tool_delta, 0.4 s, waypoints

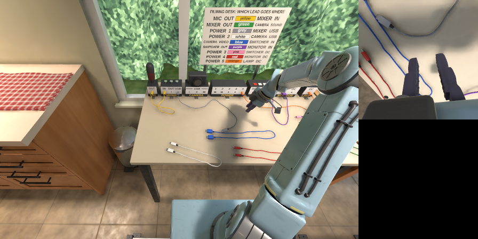R 343 550 549, -32 94 11, 34 1 94, 25. Base. Head 0 49. Camera 1469, 0 75 66, 100 0 0

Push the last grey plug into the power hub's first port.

R516466538517500452500 E499500
